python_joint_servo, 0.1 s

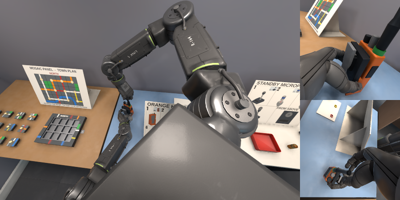R joints 103 43 -124 106 -76 73 43, 446 -208 245, 37 9 -93, -90 -20 -38, 20, tips 12 23 105, 20 55 105, 5 55 105, -8 33 56, -18 33 50. L joints 25 -3 -78 58 -49 -36 159, 458 -185 47, 28 -78 -56, -94 -34 0, 51, tips 14 -8 104, 21 -72 105, 7 -72 106, -9 -36 47, -18 -35 42. Torso joints 880. Base. Head -45 57. Camera 101 -51 737, 38 -39 -84, -71 -70 0
right.servo_j([1.791, 0.747, -2.167, 1.852, -1.329, 1.280, 0.749])
right.gripper.move(0.020)
right.move_thumb(0.012, 0.023, 0.105)
right.move_index(0.020, 0.055, 0.105)
right.move_middle(0.005, 0.055, 0.105)
right.move_ring(-0.008, 0.033, 0.056)
right.move_little(-0.018, 0.033, 0.050)
left.servo_j([0.429, -0.056, -1.366, 1.016, -0.861, -0.632, 2.773])
left.gripper.move(0.051)
left.move_thumb(0.014, -0.008, 0.104)
left.move_index(0.021, -0.072, 0.105)
left.move_middle(0.007, -0.072, 0.106)
left.move_ring(-0.009, -0.036, 0.047)
left.move_little(-0.018, -0.035, 0.042)
torso.move(0.880)
base.move(0.000, 0.000, 0.000)
head.move(-0.791, 0.995)

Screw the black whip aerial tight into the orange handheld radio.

right.servo_j([1.850, 0.715, -2.248, 1.909, -1.451, 1.291, 0.246])
right.move_middle(0.006, 0.056, 0.105)
right.move_ring(-0.008, 0.034, 0.055)
right.move_little(-0.018, 0.033, 0.049)
left.servo_j([0.428, -0.066, -1.367, 0.990, -0.876, -0.624, 2.792])
left.gripper.move(0.037)
left.move_thumb(0.014, -0.045, 0.094)
left.move_index(0.019, -0.052, 0.103)
left.move_middle(0.005, -0.055, 0.102)
left.move_ring(-0.009, -0.036, 0.046)
torso.move(0.882)
head.move(-0.788, 0.994)
